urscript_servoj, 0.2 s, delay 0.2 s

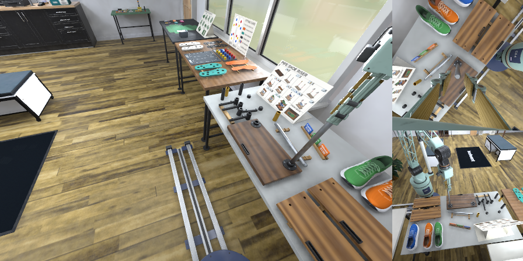R joints -9 15 108 0 57 -76, 651 95 392, 0 0 -100, -100 9 0, 45. Torso joints 23. Base. Head 37 48. Camera 42 258 731, 53 41 -74, 61 -80 0
servoj([-0.1510, 0.2555, 1.8905, 0.0005, 0.9923, -1.3290])
rq_move(190)
set_torso([0.023])
set_base([0.000, 0.000, 0.0000])
set_head([0.6509, 0.8362])

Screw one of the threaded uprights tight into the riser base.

servoj([-0.1506, 0.2768, 1.9279, 0.0003, 0.9351, -1.3292])
set_base([0.000, 0.000, 0.0003])
set_head([0.6493, 0.8365])
